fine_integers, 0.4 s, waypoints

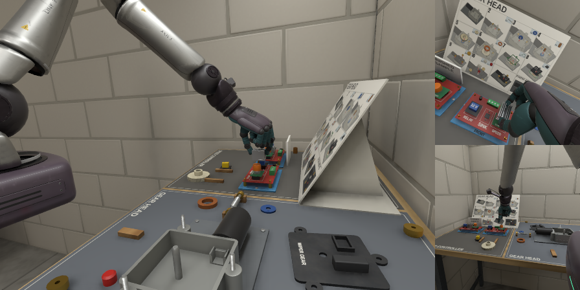R 529 -296 99, 25 6 -97, 24 -97 0, 17, tips 15 24 124, 15 66 125, 7 45 63, -10 42 56, -22 42 51. Camera -50 -573 263, 79 57 -22, 57 -82 -7
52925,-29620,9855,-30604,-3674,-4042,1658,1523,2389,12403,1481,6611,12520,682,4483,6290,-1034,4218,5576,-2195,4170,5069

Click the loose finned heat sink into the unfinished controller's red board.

55737,-28278,6746,-30605,-3700,-4086,139,1611,3910,12108,1711,5163,12067,683,4486,6282,-1057,4241,5562,-2138,4128,5094
